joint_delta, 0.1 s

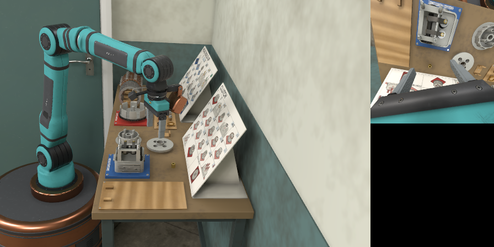R joints 51 5 88 0 86 -67, 472 -506 157, 0 0 -100, -28 96 0, 87. Camera 265 -1710 776, 23 87 -44, 97 -22 7

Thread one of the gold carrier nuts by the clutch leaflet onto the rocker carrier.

R488514485500502262500
